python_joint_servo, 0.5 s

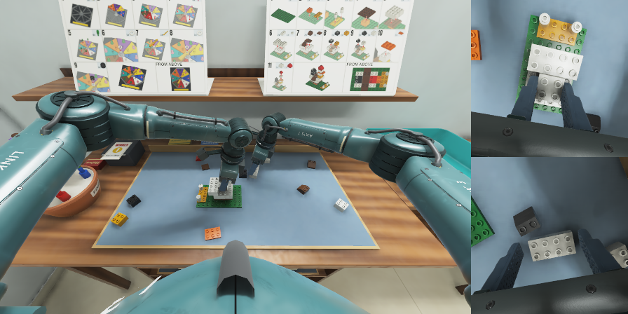R joints 81 22 -93 69 -89 68 -28, 572 -73 54, 8 24 -97, 96 -28 0, 73. L joints 95 10 -108 88 92 -87 -14, 451 42 88, 1 24 -97, 100 -1 1, 30. Torso joints 336. Base. Head 0 42. Camera 113 0 511, 74 0 -67, 0 -100 0
right.servo_j([1.412, 0.385, -1.621, 1.201, -1.554, 1.186, -0.490])
right.gripper.move(0.073)
left.servo_j([1.663, 0.183, -1.882, 1.531, 1.608, -1.511, -0.251])
left.gripper.move(0.030)
torso.move(0.336)
base.move(0.000, 0.000, 0.000)
head.move(0.000, 0.732)

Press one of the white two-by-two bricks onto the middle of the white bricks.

right.servo_j([1.411, 0.382, -1.621, 1.194, -1.552, 1.187, -0.494])
left.servo_j([1.635, 0.167, -1.899, 1.506, 1.589, -1.502, -0.254])
left.gripper.move(0.000)
head.move(0.002, 0.732)
